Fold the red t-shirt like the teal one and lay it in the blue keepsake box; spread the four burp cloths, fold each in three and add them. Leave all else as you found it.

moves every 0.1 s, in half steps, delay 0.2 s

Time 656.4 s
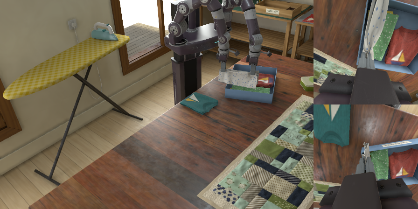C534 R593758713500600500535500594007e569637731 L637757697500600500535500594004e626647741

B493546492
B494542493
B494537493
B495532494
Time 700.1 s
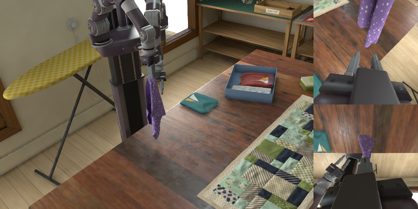C534 R477698598500600500446500416002e440598640 L480749639496570428400502507035e481642663

hold
hold
hold
hold
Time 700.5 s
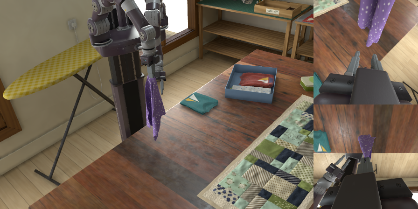C534 R477698598500600500446500416002e440598640 L480749639496570428400502507035e481642663

hold
hold
hold
hold
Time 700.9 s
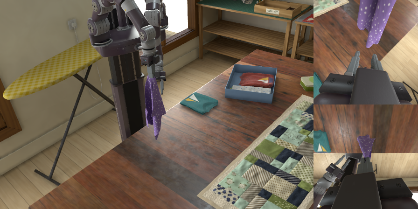C534 R477698599500600500446500416002e440598640 L480749639496570428400502507035e481642663

hold
hold
hold
hold
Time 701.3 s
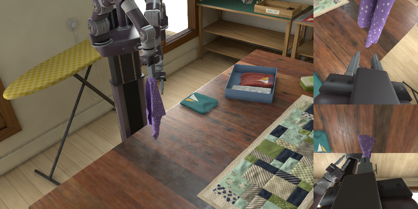C534 R477698599500600500446500416002e440598640 L480749639496570428400502507035e481642663

hold
hold
hold
hold
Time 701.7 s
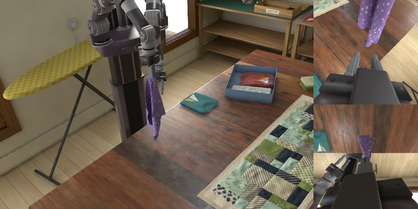C534 R477698599500600500446500416002e440598640 L480749639496570428400502507035e481642663

hold
hold
hold
hold
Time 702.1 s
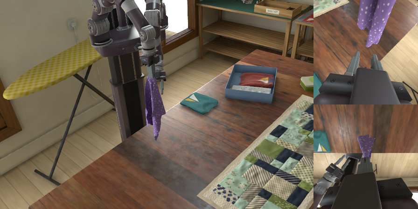C534 R477698599500600500446500416002e440598640 L480749639496570428400502507035e481642663

hold
hold
hold
hold
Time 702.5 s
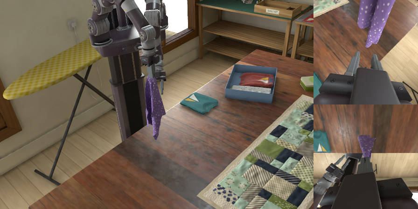C534 R477698599500600500446500416002e440598640 L480749639496570428400502507035e481642663

hold
hold
hold
hold
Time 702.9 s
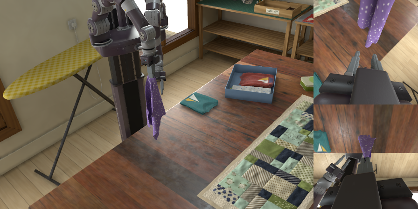C534 R477698599500600500446500416002e440598640 L480749639496570428400502507035e481642663

hold
hold
hold
hold
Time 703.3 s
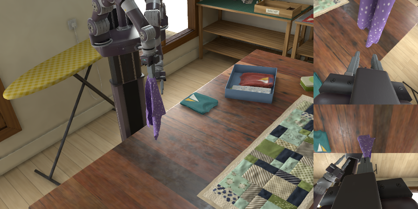C534 R477698599500600500446500416002e440598640 L480749639496570428400502507035e481642663

hold
R501498502499486498500 L505498502498502496500
R502498499497472497500 L512498501499502494500
R504498498497466497500 L516498502499502492500
R504498498495466498500 L516496502499502492500
R502498499495466498500 L516496502499502492500
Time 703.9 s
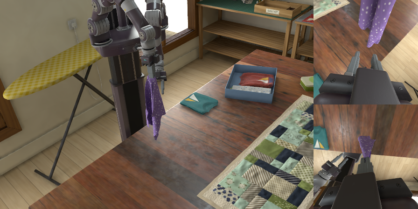C534 R477698598501600498460499408002e440597640 L482749639498569428401505509035e482643663

R502498499495466498500 L514496502499502494500
R504498498494466496500 L513498501499502494500
R504498498494466496500 L513498501499502492500
R502498499492468497500 L515498500499502492500
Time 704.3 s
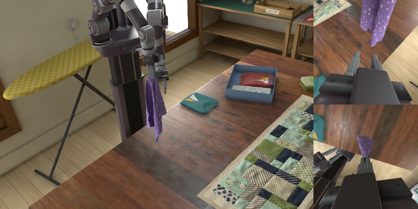C534 R478698597504600495484496401002e439597641 L485748639500569428401510510035e485642663

R502498499493468499500 L513498501499502494500
R503498501491466500500 L513498501499502494500
R504498498490466498500 L513496501498500495500
R502498499490468498500 L513496501498500495500
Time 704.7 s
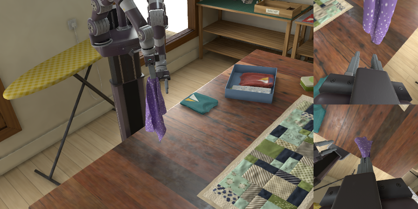C534 R479698597507599492507491401002e438596642 L488748638502569427402516512035e488643663

R502498499490468498500 L513498499499502494500
R502498499490468498500 L513498499499502494500
R502498499490468498500 L511498500499500494500
R502498499488468499500 L511498500499500494500
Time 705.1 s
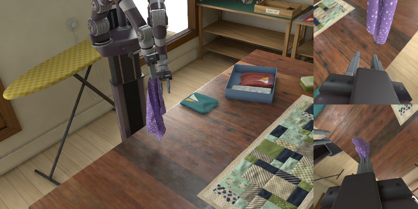C534 R480698596511598487530484406002e437595643 L491748638504568426403520513035e490643663

R502498499488470499500 L510496498499500494500
R504498498489470500500 L510496498
R502498499487470501500 L510498498498500496500
R502498499487470499500 L510498498498500496500
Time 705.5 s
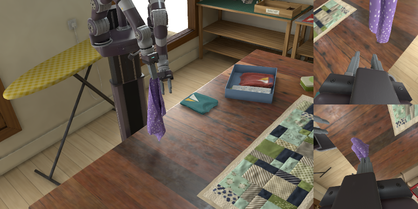C534 R480698595516597483550477417002e437594644 L494748637507567426404523513035e491642663

R503498501487470499500 L510498498500500496500
R502498499485470500500 L509496496
R502498499485470500500 L509496496498500496500
R504498498485472500500 L510498498498500496500
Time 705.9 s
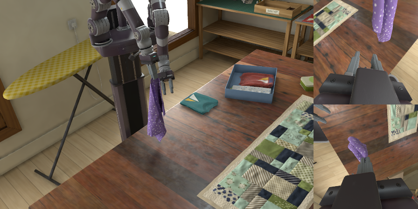C534 R481698595520595477567470432002e436593645 L496748636508567426404526513035e493642663

R502498499485472500500 L508498499
R502498499482472499500 L507498497499500498500
R502498499482472499500 L509496496498500496500
R502498499480472500500 L510496498
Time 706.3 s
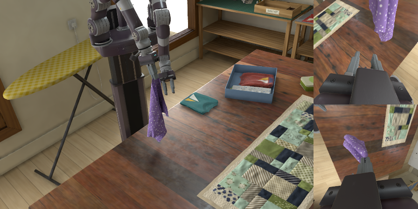C534 R481698594525593472578464449002e435593645 L498747635509566426405528513035e494642663

R502496499480474500500 L508498499500498496500
R503498501480474500500 L507498497
R503500501480474500500 L507498497499500498500
R504498498478474501500 L507496497499500498500
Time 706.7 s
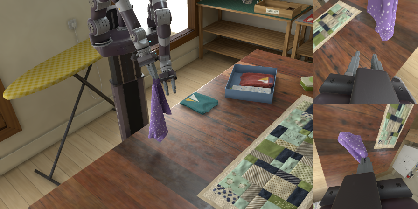C534 R482698593531589465586458471002e434593647 L500747634511566426405530512035e495642664

R504498498477476502500 L509498496498500496500
R502498499477476502500 L509498496
R500498500477476504500 L507496497499500498500
R502498499477478502500 L507496497501500497500
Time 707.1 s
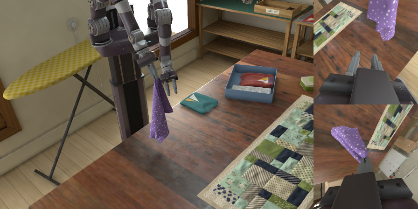C534 R483698592538582457590456497002e434593647 L502747633512565425406532512035e497642664

R502498499475478503500 L506498495
R502498499475478503500 L506498495499498498500
R503498501475480503500 L506498495
R502498499473480503500 L507496497499500498500
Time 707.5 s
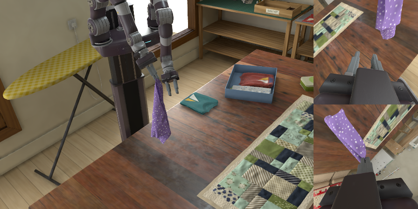C534 R483698592544575451589459519002e434595647 L504747632514565425406533512035e497642663

R502498499475482503500 L505496498499500498500
R501498502483488501500 L504498498
hold
hold
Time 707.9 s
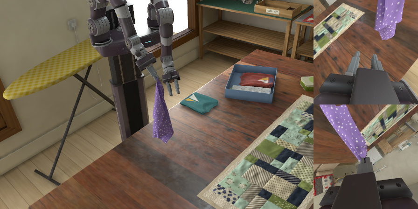C534 R484698591549568445587465535002e434596647 L505746631514564425407534511035e498641664

hold
hold
hold
L499498503
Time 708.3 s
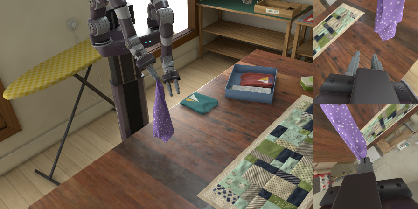C534 R484698592550567444587465536002e434597647 L505746630514564425407534511035e498642663

hold
hold
hold
hold
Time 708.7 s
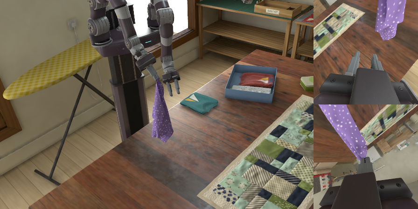C534 R484698591550567444587465536002e434597647 L505746630514564425407534511035e498642663

hold
hold
hold
hold
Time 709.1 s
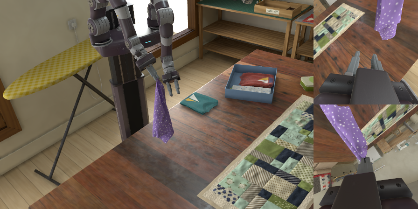C534 R484698591550567444587465536002e434597647 L505746630514564425407534511035e498642663

hold
hold
hold
hold
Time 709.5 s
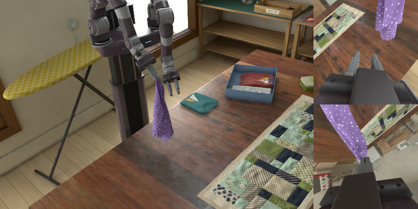C534 R484698591550567444587465536002e434597647 L505746630514564425407534511035e498642663

hold
hold
hold
hold
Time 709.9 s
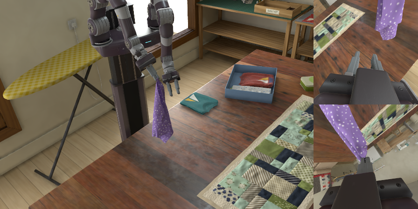C534 R484698591550567444587465536002e434597647 L505746630514564425407534511035e498642663

hold
hold
hold
hold
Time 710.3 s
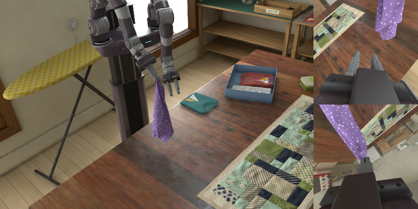C534 R484698591550567444587465536002e434597647 L505746630514564425407534511035e498642663

hold
hold
L497498493498508505500
L497500484494518511500
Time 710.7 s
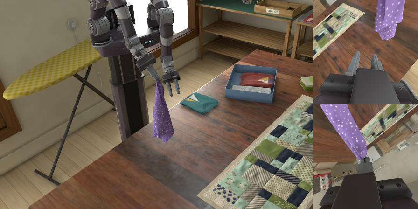C534 R484698591550567444587465536002e434597647 L505746630514564425407534511035e498642663

L498500481493524514500
L501498482493524514500
L499498483493524514500
L499498483493524514500
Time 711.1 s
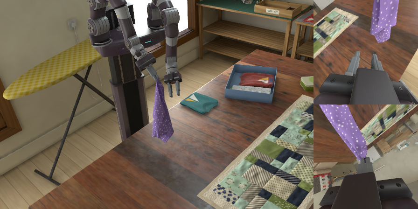C534 R484698591550567445587465536002e434597647 L505747627498562421407527524035e508643665

L496498482494524516500
L496498482494522516500
L497498484493522514500
L497496484493524514500
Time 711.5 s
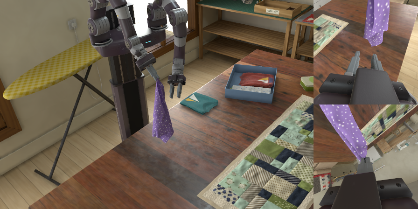C534 R484698592550567444587465536002e434597647 L504747623481558421409519536035e516645667

L497496484494524516500
L498496486494524516500
L498498486493522514500
L498498486493522514500
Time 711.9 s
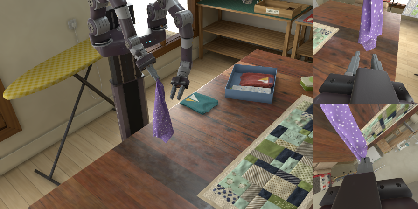C534 R484698592550567444587465536002e434597647 L504746619460550423415511552035e525649668

L498496486493524514500
L498496486495524513500
L498496486493522514500
L498496486493522514500
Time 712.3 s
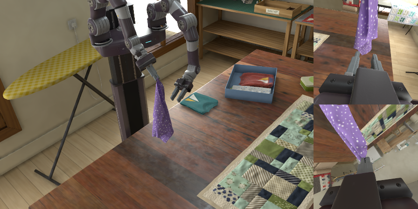C534 R484698592550567444587465536002e434597647 L504746615442542430424506565035e529655668

L499496487493522514500
Re505498491 L499496487493522514500
L499496487493522514500
L499496487495522513500
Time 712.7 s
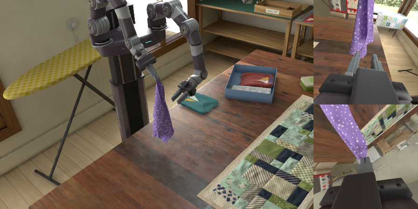C534 R484698592550567445587465536002e435596646 L504746612428532438435502576035e531664668

R498500501 L498498495497514508500
hold
hold
hold
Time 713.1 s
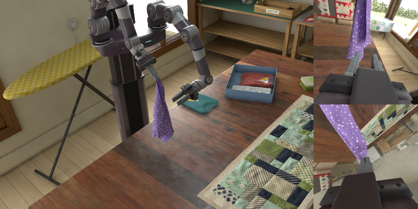C534 R484698591550567445587465536002e435596646 L505746610420526446444500583035e531671668

hold
hold
L486500489500504500500
L473502479500508500500
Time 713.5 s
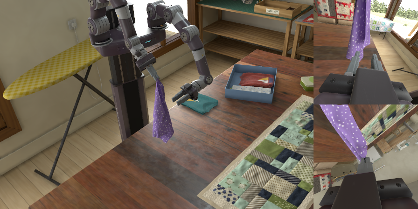C534 R484698591550567444587465536002e435596646 L504746610420526446444500583035e531671668

L464504474500510500500
L467504475500508500500
L469504479500508500500
L470504483500508500500
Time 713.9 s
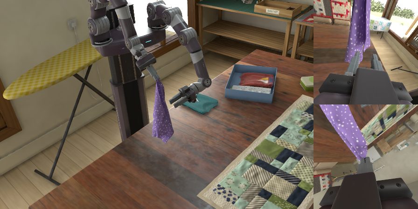C534 R484698591550567444587465536002e435596646 L499747605417526451449500586035e526675665

L471504484498506501500
L471506484
L474506485
L473506488
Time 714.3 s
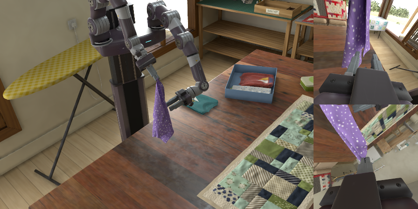C534 R484698591550567444587465536002e435596646 L493748601415525454453500588035e522679663

L473506493
L473506494
L483502497
hold
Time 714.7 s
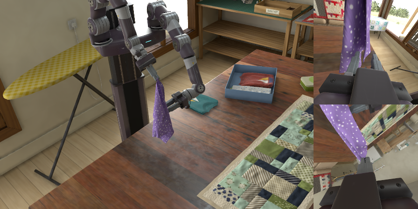C534 R484698591550567444587465536002e435596646 L487750598415525454453500588035e518681662

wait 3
L499498503
hold
hold
L496500502500500500491
L496504502500500500481
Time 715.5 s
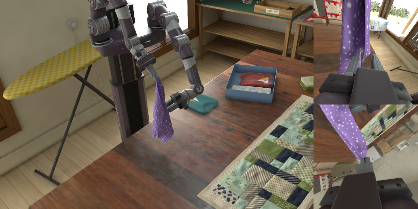C534 R484698591550567444587465536002e435596646 L487750598415525454453500588035e518681662

L496504502
L496504502
hold
hold
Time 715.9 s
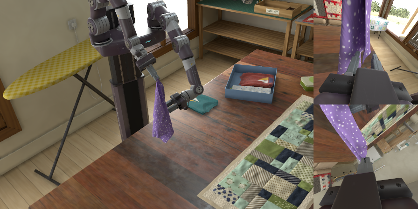C534 R484698591550567444587465536002e435596646 L486751598415525454453500588035e517682662

hold
L499498503500500500492
hold
hold
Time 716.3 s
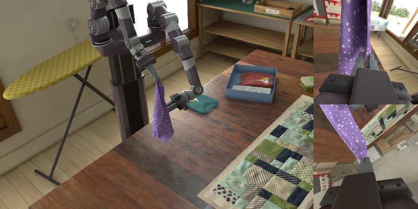C534 R484698591550567444587465536002e435596646 L486752598415525454453500588006e517683662

L498496501
L498496501499500498495
hold
hold
hold
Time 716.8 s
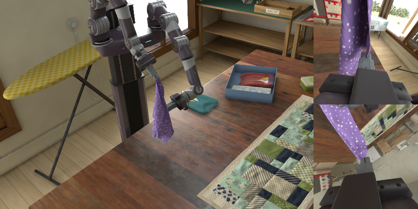C534 R484698591550567444587465536002e435596646 L486751597415526454453500588002e517682662

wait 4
R497498503502502499500 L502496504500492491500
R497500503504504498500 L507492506501486482500
R495500504505504498500 L509488509500484476500
R495500502505504498500 L509490509500484476500
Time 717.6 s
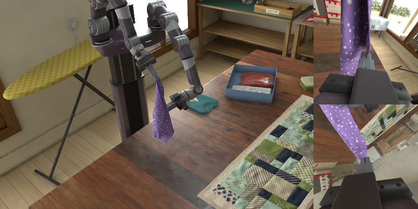C534 R484698591549567445587465535002e435596646 L487751598418529451449502586002e518675660

R495498502504504498500 L509490509500484476500
R496498502504506498500 L510490507498484477500
R497500503506506499500 L510488508498482477500
R497500503506504499500 L510488508500482476500
